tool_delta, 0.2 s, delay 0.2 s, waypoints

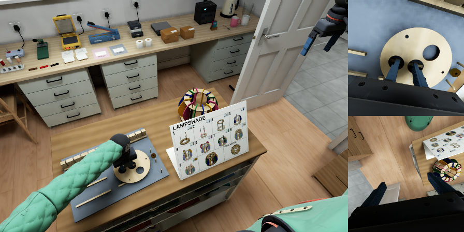R 600 433 745, 0 100 0, -95 0 -31, 110. L -205 936 461, 0 100 0, 87 0 48, 34. Base. Camera 970, 2 76 65, 100 -3 0

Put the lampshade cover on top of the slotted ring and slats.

R499500500500500500500 L500500503500500500472 B500500500
